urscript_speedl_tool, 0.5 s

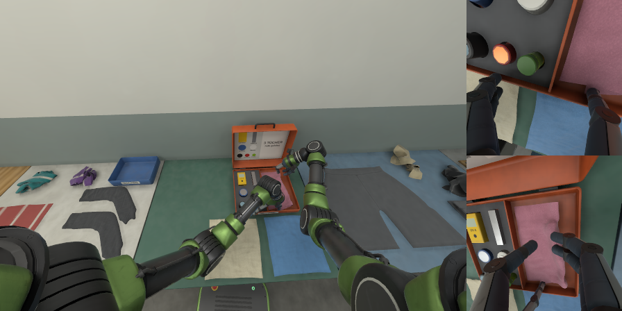R 283 742 534, -20 97 11, 98 19 6, 21, tips 0 -19 146, 12 18 147, -12 19 147. L 177 814 337, -20 98 -9, 96 21 16, 126, tips 0 78 145, 12 -74 146, -12 -74 146. Base. Camera 852, 0 75 67, 100 0 0

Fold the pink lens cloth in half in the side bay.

speedl(in_tool([0.000, 0.000, 0.000, 0.00, 0.00, 0.00]), a=5) # right
rq_move(213) # right
set_thumb([0.000, 0.000, 0.000]) # right
set_index([0.000, 0.000, 0.000]) # right
set_middle([0.000, 0.000, 0.000]) # right
speedl(in_tool([0.003, -0.022, 0.005, 0.00, 0.00, 0.00]), a=5) # left
rq_move(14) # left
set_thumb([0.000, -0.005, 0.000]) # left
set_index([0.000, 0.000, 0.000]) # left
set_middle([0.000, 0.000, 0.000]) # left
set_base([0.000, 0.000, 0.000])
